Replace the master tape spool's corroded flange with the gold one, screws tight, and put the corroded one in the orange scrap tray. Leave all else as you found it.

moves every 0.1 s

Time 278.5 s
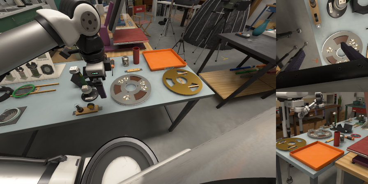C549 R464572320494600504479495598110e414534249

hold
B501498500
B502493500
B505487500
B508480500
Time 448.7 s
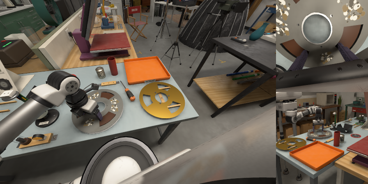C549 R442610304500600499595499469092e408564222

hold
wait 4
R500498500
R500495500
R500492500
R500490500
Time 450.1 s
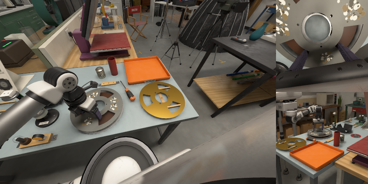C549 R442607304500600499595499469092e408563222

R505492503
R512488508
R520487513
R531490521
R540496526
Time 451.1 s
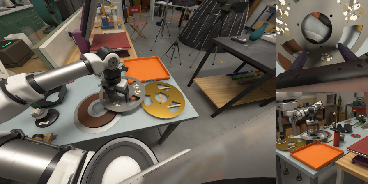C549 R474602325500600498595500469092e410546263

R542500541502500499500e518496561
R539500544e519510563
R536500547e523511560
R532500549e527507554
R528500551
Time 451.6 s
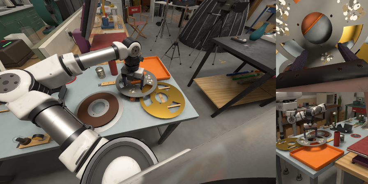C549 R495602350500600499595500469092e422548294

R524499554
R521500555
R519500556
R517500555
R515500551
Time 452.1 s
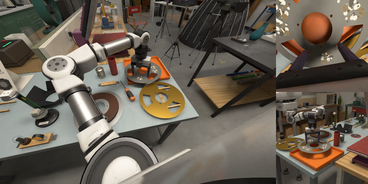C549 R506602378500600499595500469092e439549314

R513500545
R510500537
R507500528
R504500516
hold
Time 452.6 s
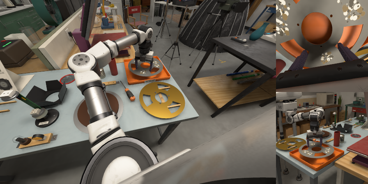C549 R510603392500600499595500469092e452551324

R498500501501500499500
hold
hold
R499501501
R499505502
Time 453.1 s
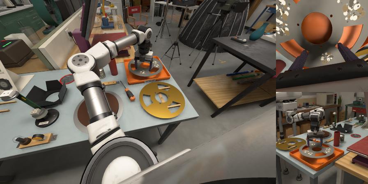C549 R510603392501600500595499469092e451552323

R499511503
R499517503501500501500
R500519502
R500518501
R500514500
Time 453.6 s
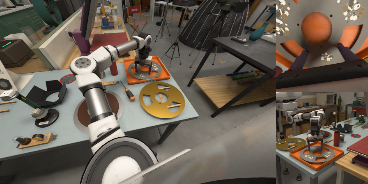C549 R510611393500600500595500469092e451555324

R500510500500500500510
R500504500500500500509
hold
R500500500
hold
hold
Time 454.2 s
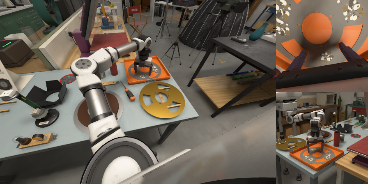C549 R509614393500600500595500469101e451556325

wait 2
R500493500
R500485500
R500475500
R501471498500500500509
R502472492
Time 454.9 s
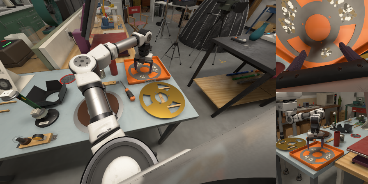C549 R509607393500600500595500469101e452552324

R505476484501500499500
R509478472506500499500
R513478462511500498500
R515480456515500497500e468493474
R515484455517500496500e467504476
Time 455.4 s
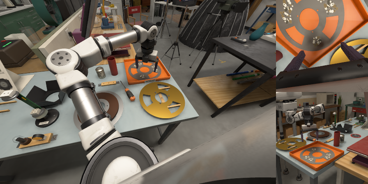C549 R514593378502599514595502469110e442545315

R516489453515501495500e473503478
R517492450511501496500e481496480
R517497446503500498500
R517503444495500500500e498496496
R515509445488500502500e506510511
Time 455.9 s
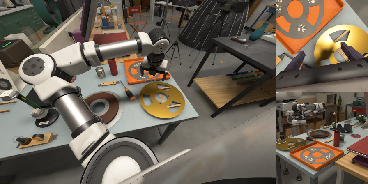C549 R522590355507595529595502469110e434544307

R514513446483500504500e511514519
R514517448482501504500
R513520452483500504500
R510523461487500503500
R507525472492500502500
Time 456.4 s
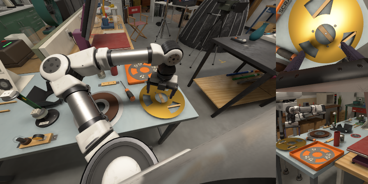C549 R529599327501600502595500469110e439548314

R506526480
R505524485
R503515492
hold
R500501500
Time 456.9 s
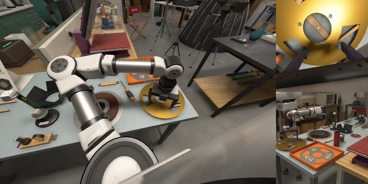C549 R531608321500600499595500469110e441550316

hold
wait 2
R500504500
R500508501500501501500
R500509501
R500506500
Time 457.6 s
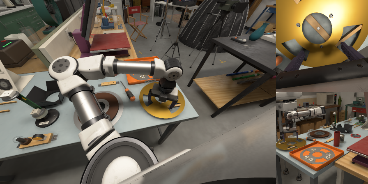C549 R531611321499600499595501468110e441551317

hold
hold
R500502500
R500502500500500501460
R500502500500500501460
R500502500500500501460
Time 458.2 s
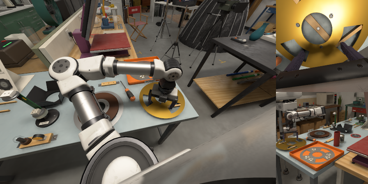C549 R531611321500600499595500468102e441552317

R499502500500500501460
R498502501500500501490
R498502500500500501490
R499502500500500501490
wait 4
R499499500
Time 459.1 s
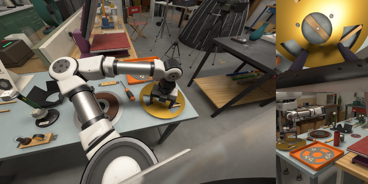C549 R531611321500600499595500468092e441552317

R499497500
R499493500
R500490500
R500492500
R500496500
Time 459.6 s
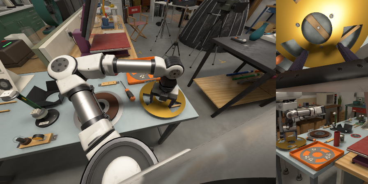C549 R531608321499600499595500468092e441550316

hold
hold
R499496500
R498492500
R495484499
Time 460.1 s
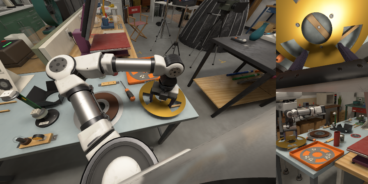C549 R530606320499600499595500468092e441549316

R489479498e490498491
R475480496
R461485493
R450492490
R445497489
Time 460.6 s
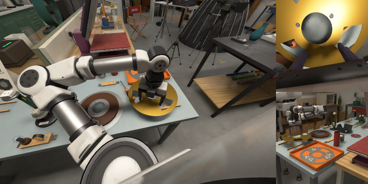C549 R516598318500600499595500468092e428551304

R443500489500499500500e456514442
R443500489e461508434
R442500488e467503427
R442500489e474501423
R442499489e482497420
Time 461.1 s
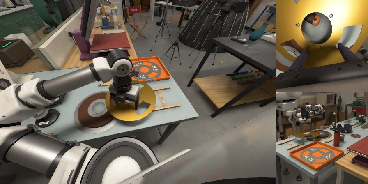C549 R486599312500600499595499468092e409556270

R443499489e488503425
R443499489e496500428
R443500489e503497431
R444499489500499500500e507497438
R448499490e510496448
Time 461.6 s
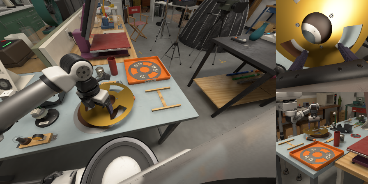C549 R457598306501600499595499469092e407556234

R455499492e511492459
R464499494e508497471
R479499496e504501485
R492500499e501502495
Re500500499
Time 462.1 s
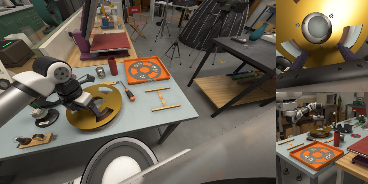C549 R442599304501600499595499469092e410555221

hold
hold
hold
R500503500
R500507500501500499500
R500513500
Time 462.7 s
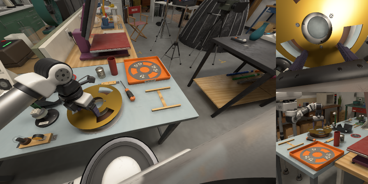C549 R442600304502600499595498469092e410555221

R500518500
R500519500
R500517500
R500510500
R500503499501501500500
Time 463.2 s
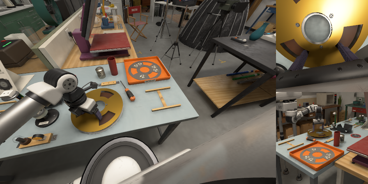C549 R442608304502600499595498469092e409560220

hold
hold
R501500500500499500500
R501501500499499501500
R500502500499500501500
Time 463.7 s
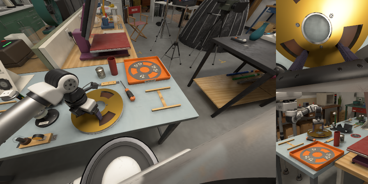C549 R442609303501600499595499469092e410559220

R500502501
R500502501
R500502500
R500502500
hold
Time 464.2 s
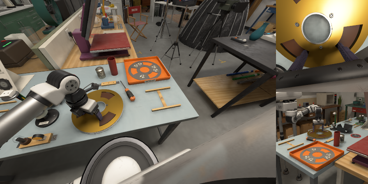C549 R442610304501600499595499469092e409560221

hold
hold
R500501500500500500512
hold
hold
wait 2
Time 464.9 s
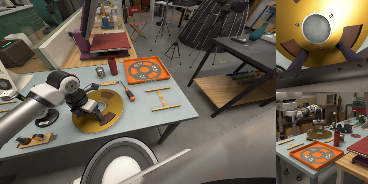C549 R442610304501600499595499469104e409560221

hold
R500497500
R500492500
R503486501500499500460
R508480504501497500460
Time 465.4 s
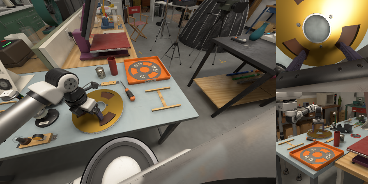C549 R443607304501600499595499469104e409558221

R519476511503493501460
R531474519507487501500
R542480526510481501466
R548489530513477501500
R551497531514475501500e499481546
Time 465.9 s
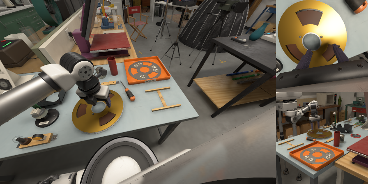C549 R456597312498600509599503490064e411545232

R551500532514474501500e495496562
R550501532514474500500e497504575
R549501531514474500500e507502583
R545505528513477500500e514504582
R539514523510482501500e518502572
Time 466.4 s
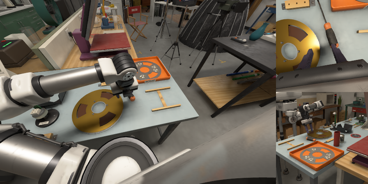C549 R484598329485594531592502539056e413544270

R527516516506489500500e516504550
R513509507503495500500e508503524
hold
R499500500
hold
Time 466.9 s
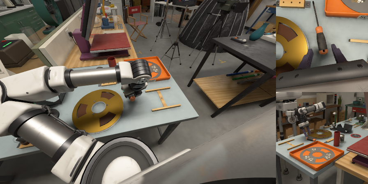C549 R491602334481592534588500548056e417545283

R499504502500500500496
R497510503
R497516504
R497519504
R498520503
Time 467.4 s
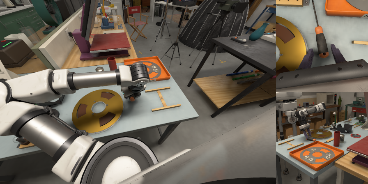C549 R490608335481592534588500548052e416547284

R499519502500500500496
R500513501
R500506501
hold
R500500500
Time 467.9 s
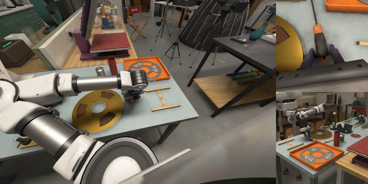C549 R490613336481592534588500548048e416550285

R500500500500500500496
hold
R500500500500500500496
hold
R500500500500500500496
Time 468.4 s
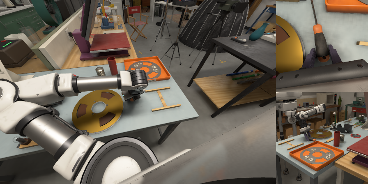C549 R490613336481592534588500548040e416550285

hold
R500500500500500500496
hold
R500500500500500500496
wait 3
R500489499498500499500
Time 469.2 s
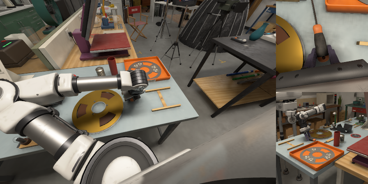C549 R490613336481592534588500548033e416550285

R501476498495500497500
R503463495490500494500
R504457492486500492500
R505457490483500491500
R506460488482500490500e503499505
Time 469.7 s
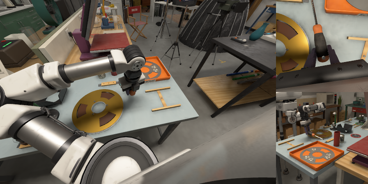C549 R491596333492598516588500548033e416547282

R506463489482500490500
R505466490482500490500
R505469491482500490500
R505471492482500490500
R503473494482500491500
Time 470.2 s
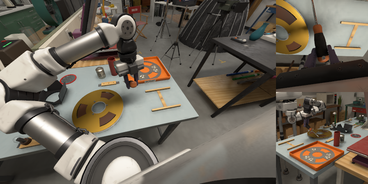C549 R494580328508599487587499548033e418547286

R502476495482500491500
R502479496483500490500
R501480497483500490500
R500483499482500490500
R499486501482500490500
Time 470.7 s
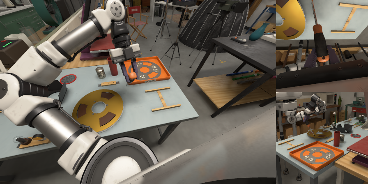C549 R494568326525586455587500549033e420549292

R498489502482500490500
R497491503483500491500
R497496505483500491500e503507508
R496501508483500490500e504495503
R494510511483500490500e506486501
